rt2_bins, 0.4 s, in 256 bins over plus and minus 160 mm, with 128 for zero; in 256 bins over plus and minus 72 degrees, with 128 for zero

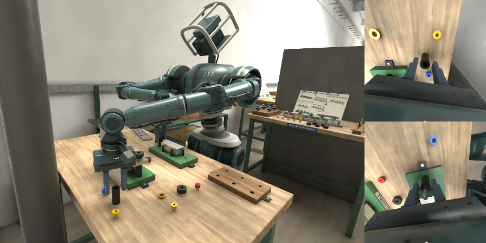R 269 -97 69, -1 -1 -100, -100 0 1, 31. L 624 144 53, 0 0 -100, 97 -26 0, 36. Base. Camera 854 651 402, -68 -69 -25, -72 69 5

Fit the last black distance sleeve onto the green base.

0 128 128 128 128 128 128 182 128 127 126 128 128 128 255 128 128 128
